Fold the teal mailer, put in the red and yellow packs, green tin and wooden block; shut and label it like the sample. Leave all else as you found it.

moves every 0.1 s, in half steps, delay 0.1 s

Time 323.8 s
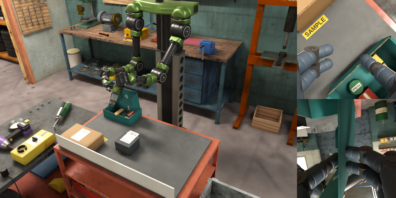C532 R430737675575527440564494577001t500486645i512505642m488504642e463732779 L423732624452587485487510599040t500529646i512472647m488472647e510708671

L488448510397572525500t500503500i500497500m500497500
L492456509405568511500t500507500i500492500m500492500
L495466510419562503500
L496474508431554495500
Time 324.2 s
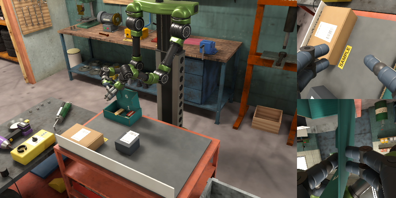C532 R430737675575527440564494577001t500486645i512505642m488503642e463732779 L420724624432565465517560578052t500535646i512466647m488466647e514715680

L497478509439550492500t500503500
L499478509441548487500t500504500i500496500m500496500
L499478511442550483500i500497500
L502478512441550479500
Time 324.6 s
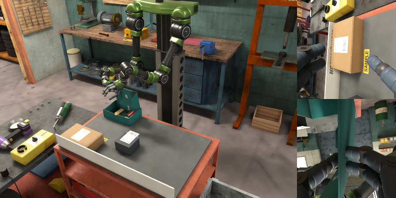C532 R429738674575527440564494577001t500486645i512505642m488503642e463732779 L419721625425556464538580546061t500539646i512462647m488462647e514717684

R503498501502500499500 L502480514440552475500t500504500i500496500m500496500
R498500494508500493500 L502476518432562465500
R494500487517500488500t500525488m500479486 L503472524423572451500t500504500i500496500m500496500
R488502483524500484500 L503470530424578440500t500504500i500496500m500496500
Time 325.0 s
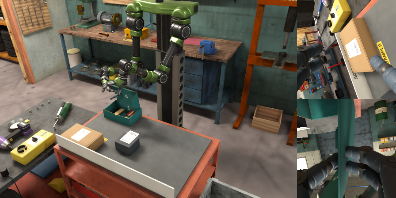C532 R429738674575528440564491576001t500486645i512505642m488504642e463732779 L419717627423555469558582502068t500543646i512458647m488458647e513717686

R488504481527500481500t500522490i500485493m500480488 L505472534431576434500t500504500i500496500m500496500
R488506481529500480500t500517493i500489495m500484490 L508476537441570433500t500505500i500494500m500495500
R488506481531500480500m500485491 L508480539452564436500
R487506479531500480500t500517493i500490495 L509486541464558440500t500506500i500494500m500494500
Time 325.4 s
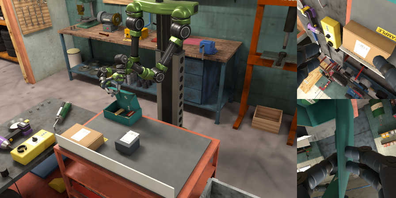C532 R427739671578528444562473574002t500485646i512505642m488504642e458732774 L420713633433570476571549449078t500548646i512453647m488453647e507715689

R488506481531500480500 L510490543474554445500
R490508480529500480500t500520491i500488494m500482489 L510498543482552449500t500506500i500494500m500494500
R490508480528500483500t500523489i500486493m500480487 L510504545485552454500m500495500
R490512482526500483500t500526487i500485492m500478486 L508510546482556464500t500506500i500494500m500494500
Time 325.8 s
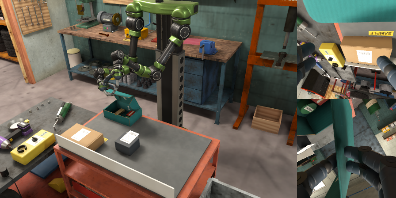C532 R425740668581528449558454568002t500485646i512504642m488504642e452730768 L421713639451585482561519423089t500554646i512447647m488448647e502713692

R490512482525500486500 L509516548474562472500i500495500m500495500
R490512482523500486500 L511524549465570482500t500506500i500494500m500494500
R491510484521500487500 L511532549456576487500t500505500i500495500m500495500
R494508489515500489500 L509538549451580491500t500506499i500494499m500494499
